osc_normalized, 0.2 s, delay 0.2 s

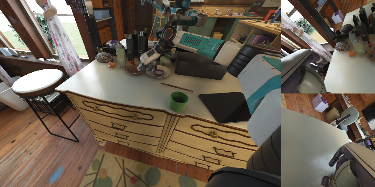R 578 -341 946, 26 -4 -97, 18 98 1, 9, tips 18 27 104, 17 68 105, 6 35 86, -9 31 78, -18 33 69. L 578 -105 1238, 0 0 -100, -100 0 0, 93, tips 15 10 122, 21 -103 119, 4 -105 123, -13 -106 119, -28 -102 98. Camera 132 -42 1262, 63 -37 -68, -51 -86 0

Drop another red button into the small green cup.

[0.252, 0.012, -0.074, 0.001, -0.053, 0.129, 0.79, 0.000, 0.000, 0.000, 0.000, 0.000, 0.000, 0.000, 0.000, 0.000, 0.000, 0.000, 0.000, 0.000, 0.000, 0.000, 0.000, 0.000, 0.000, 0.000, 0.000, 0.000, -1.00, 0.000, 0.000, 0.000, 0.000, 0.000, 0.000, 0.000, 0.000, 0.000, 0.000, 0.000, 0.000, 0.000, 0.000, 0.000]
